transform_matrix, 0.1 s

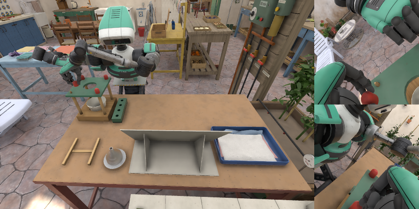R 299 -249 262, -14 28 -95, -15 94 30, 0, tips 21 44 80, 17 48 125, 6 44 75, -10 40 66, -22 38 59. L 462 -194 288, 3 -4 -100, 7 100 -3, 16, tips 16 -30 124, 24 -60 125, 7 -62 125, -10 -42 56, -22 -42 51. Base. Camera 1163 283 696, -77 -3 -63, -2 100 -3
right matrix: -0.978 -0.153 -0.141 0.299 -0.187 0.943 0.276 -0.249 0.090 0.297 -0.951 0.262; gripper: 0.000; thumb: 0.021 0.044 0.080; index: 0.017 0.048 0.125; middle: 0.006 0.044 0.075; ring: -0.010 0.040 0.066; little: -0.022 0.038 0.059
left matrix: -0.997 0.074 0.028 0.462 0.073 0.997 -0.037 -0.194 -0.030 -0.034 -0.999 0.288; gripper: 0.016; thumb: 0.016 -0.030 0.124; index: 0.024 -0.060 0.125; middle: 0.007 -0.062 0.125; ring: -0.010 -0.042 0.056; little: -0.022 -0.042 0.051
base: 0.000 0.000 0.000

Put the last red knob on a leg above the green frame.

right matrix: -0.978 -0.152 -0.141 0.299 -0.186 0.943 0.277 -0.249 0.090 0.297 -0.950 0.262; thumb: 0.022 0.044 0.081; index: 0.017 0.048 0.124; ring: -0.010 0.040 0.067
left matrix: -0.996 0.082 0.024 0.459 0.081 0.996 -0.041 -0.230 -0.027 -0.039 -0.999 0.275; gripper: 0.001; thumb: 0.017 -0.050 0.117; index: 0.022 -0.051 0.123; middle: 0.006 -0.052 0.120; ring: -0.011 -0.042 0.057; little: -0.021 -0.041 0.051
